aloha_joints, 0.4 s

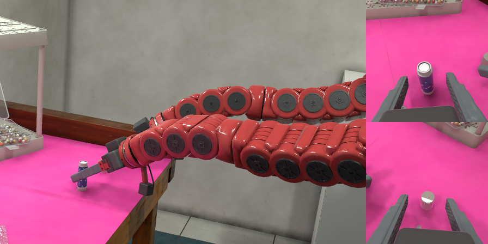R joints 37 17 -24 7 -13 -13 -18, 845 -113 30, 76 21 -62, 27 -96 0, 55. L joints 25 18 -22 6 -18 -11 -8, 850 12 43, 78 -26 -57, -32 -95 -1, 55. Torso joints 569. Camera 382 1187 599, 21 -93 -31, -96 -25 11
[0.436, 0.318, -0.384, 0.102, -0.311, -0.184, -0.139, 0.69, 0.639, 0.300, -0.410, 0.117, -0.226, -0.221, -0.320, 0.69, 0.569]

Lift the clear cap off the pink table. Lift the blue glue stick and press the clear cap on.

[0.346, 0.378, -0.317, 0.024, -0.219, -0.119, -0.052, 0.69, 0.597, 0.349, -0.372, 0.053, -0.141, -0.165, -0.265, 0.69, 0.569]
